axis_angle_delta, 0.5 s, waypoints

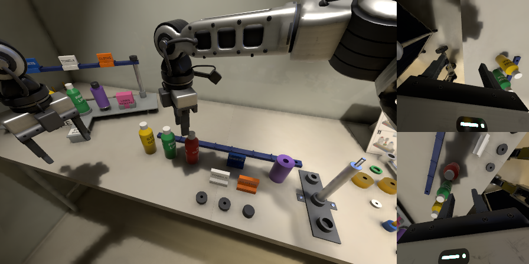R 460 44 207, -1 1 -100, -92 -40 0, 40. L 394 327 195, 0 -1 -100, 85 -53 0, 80. Base. Head 0 42. Camera 124 0 485, 74 0 -67, 0 -100 0

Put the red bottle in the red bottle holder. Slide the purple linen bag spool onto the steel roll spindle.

right position: 0.0 0.1 0.0
left position: -0.1 0.1 0.0; rotation: -0.01 -0.01 1.00 0.5
base: 0.0 0.0 -2.0
